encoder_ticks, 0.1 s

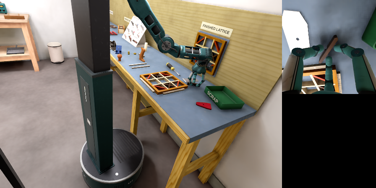R joints 36 35 53 39 -79 99, 522 -239 882, -1 0 -100, -77 -64 0, 31, tips 0 -24 152, 20 12 153, -20 12 153. Torso joints 786. Base. Camera -420 -732 1393, 56 62 -55, 78 -62 10
2460,2441,2651,2494,1144,3176,31,0,-24,152,20,12,153,-20,12,153,786,0,0,2048

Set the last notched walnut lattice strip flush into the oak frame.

2460,2440,2652,2494,1144,3176,28,0,-21,153,18,10,153,-18,10,153,786,0,0,2048
